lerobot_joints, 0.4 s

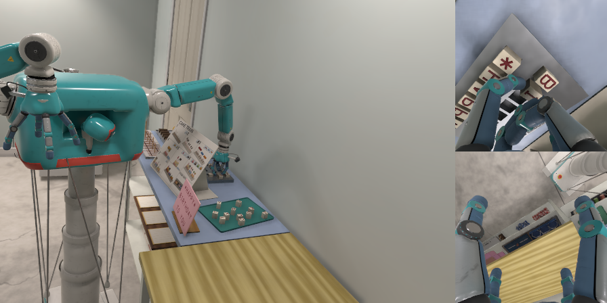R joints 91 52 -50 94 103 -115 -24, 442 -198 442, 0 0 -100, 0 100 0, 126, tips 0 -73 123, 72 0 123, 0 72 123, -72 0 123. L joints 8 108 -108 89 24 23 -128, -30 697 33, 0 -4 -100, 98 -21 1, 0, tips 0 -24 79, 18 0 124, 0 5 96, -18 0 125. Torso joints 539. Base. Camera 1288 -327 759, -73 59 -34, 58 80 15
{"right_j1.pos": 91.3, "right_j2.pos": 51.7, "right_j3.pos": -49.5, "right_j4.pos": 93.6, "right_j5.pos": 103.4, "right_j6.pos": -115.5, "right_j7.pos": -24.0, "right_grip.pos": 100, "right_thumb_x.pos": 0.0, "right_thumb_y.pos": -72.6, "right_thumb_z.pos": 123.2, "right_index_x.pos": 72.4, "right_index_y.pos": 0.0, "right_index_z.pos": 123.3, "right_middle_x.pos": 0.0, "right_middle_y.pos": 72.4, "right_middle_z.pos": 123.3, "right_ring_x.pos": -72.4, "right_ring_y.pos": 0.0, "right_ring_z.pos": 123.3, "left_j1.pos": 8.1, "left_j2.pos": 107.9, "left_j3.pos": -107.7, "left_j4.pos": 89.3, "left_j5.pos": 24.4, "left_j6.pos": 23.2, "left_j7.pos": -128.3, "left_grip.pos": 0, "left_thumb_x.pos": 0.0, "left_thumb_y.pos": -23.9, "left_thumb_z.pos": 79.4, "left_index_x.pos": 18.5, "left_index_y.pos": 0.0, "left_index_z.pos": 123.9, "left_middle_x.pos": 0.0, "left_middle_y.pos": 5.4, "left_middle_z.pos": 96.0, "left_ring_x.pos": -17.6, "left_ring_y.pos": 0.0, "left_ring_z.pos": 124.5, "t1.pos": 538.8, "forward.pos": 0.0, "left.pos": 0.0, "turn_left.pos": 0.0}

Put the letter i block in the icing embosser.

{"right_j1.pos": 91.4, "right_j2.pos": 51.6, "right_j3.pos": -49.6, "right_j4.pos": 93.5, "right_j5.pos": 103.3, "right_j6.pos": -115.5, "right_j7.pos": -24.0, "right_grip.pos": 100, "right_thumb_x.pos": 0.0, "right_thumb_y.pos": -72.5, "right_thumb_z.pos": 123.2, "right_index_x.pos": 72.3, "right_index_y.pos": 0.0, "right_index_z.pos": 123.3, "right_middle_x.pos": 0.0, "right_middle_y.pos": 72.3, "right_middle_z.pos": 123.3, "right_ring_x.pos": -72.3, "right_ring_y.pos": 0.0, "right_ring_z.pos": 123.3, "left_j1.pos": 9.3, "left_j2.pos": 114.3, "left_j3.pos": -104.2, "left_j4.pos": 92.6, "left_j5.pos": 9.7, "left_j6.pos": 24.4, "left_j7.pos": -120.7, "left_grip.pos": 0, "left_thumb_x.pos": 0.0, "left_thumb_y.pos": -23.5, "left_thumb_z.pos": 84.3, "left_index_x.pos": 20.4, "left_index_y.pos": 0.0, "left_index_z.pos": 124.7, "left_middle_x.pos": 0.0, "left_middle_y.pos": 12.0, "left_middle_z.pos": 85.3, "left_ring_x.pos": -22.5, "left_ring_y.pos": 0.0, "left_ring_z.pos": 124.6, "t1.pos": 538.8, "forward.pos": 0.0, "left.pos": 0.0, "turn_left.pos": 0.0}
